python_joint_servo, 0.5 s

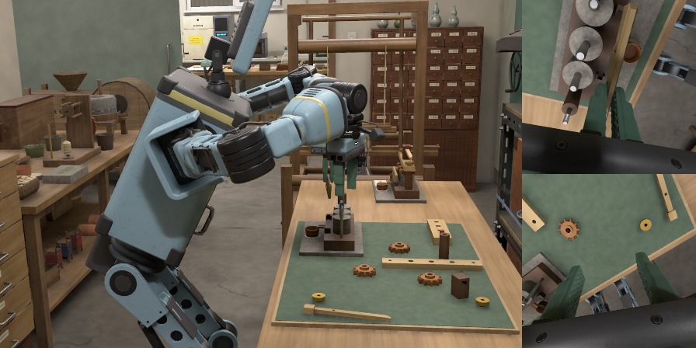R joints 139 68 -92 113 -74 104 -104, 429 -354 264, -1 0 -100, -49 -87 0, 60. L joints 136 18 -100 105 110 -82 -9, 422 26 191, -6 0 -100, -100 3 6, 8. Torso joints 401. Base. Camera 254 -1863 671, -1 97 -24, 100 1 -3
right.servo_j([2.432, 1.187, -1.597, 1.969, -1.294, 1.823, -1.813])
right.gripper.move(0.060)
left.servo_j([2.377, 0.314, -1.745, 1.826, 1.925, -1.438, -0.148])
left.gripper.move(0.008)
torso.move(0.401)
base.move(0.000, 0.000, 0.000)

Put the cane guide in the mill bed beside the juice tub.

right.servo_j([2.435, 1.187, -1.595, 1.970, -1.293, 1.826, -1.812])
left.servo_j([2.293, 0.302, -1.841, 1.897, 1.739, -1.315, -0.150])
left.gripper.move(0.000)
torso.move(0.400)
